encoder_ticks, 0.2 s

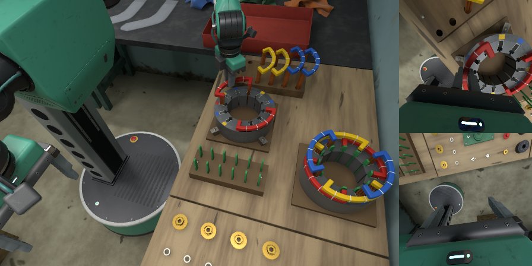R joints 10 123 5 127 -54 82 -147, 372 -397 361, 0 0 -100, 0 -100 0, 110. L joints 92 46 -101 115 -92 81 116, 513 191 124, -1 0 -100, 73 -68 0, 13. Torso joints 586. Base. Camera 679 -437 729, -26 53 -81, 94 32 -9
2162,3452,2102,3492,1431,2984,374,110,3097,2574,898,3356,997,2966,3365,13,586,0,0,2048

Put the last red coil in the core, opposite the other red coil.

2163,3451,2101,3493,1430,2984,374,110,3082,2571,880,3352,973,2942,3368,0,587,0,0,2048
